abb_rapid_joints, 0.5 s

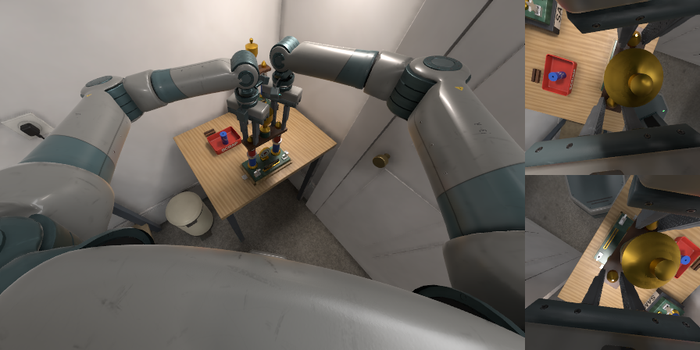R joints 87 6 -95 73 89 -85 -94, 666 40 216, 0 0 -100, 33 95 -1, 34. L joints 75 33 -78 108 79 -97 54, 570 136 216, 0 0 -100, -32 -95 0, 34. Torso joints 818. Base. Camera 124 13 727, 50 9 -86, 17 -99 0
T_ROB_R: MoveAbsJ [87.3,6.4,-94.5,73.0,88.6,-84.8,-94.1], vmax, fine, tool0;
T_ROB_R: g_MoveTo 33.9;
T_ROB_L: MoveAbsJ [74.7,33.0,-77.8,108.0,78.7,-97.3,54.0], vmax, fine, tool0;
T_ROB_L: g_MoveTo 33.6;
Set_torso [818.1];
Set_base [0.0,0.0,0.0];

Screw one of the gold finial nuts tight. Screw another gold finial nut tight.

T_ROB_R: MoveAbsJ [86.9,6.4,-94.1,72.8,88.4,-84.9,-96.9], vmax, fine, tool0;
T_ROB_R: g_MoveTo 0.0;
T_ROB_L: MoveAbsJ [74.6,33.0,-77.8,107.9,78.7,-97.3,56.4], vmax, fine, tool0;
T_ROB_L: g_MoveTo 0.0;
Set_torso [819.5];
Set_base [0.0,-0.1,0.0];
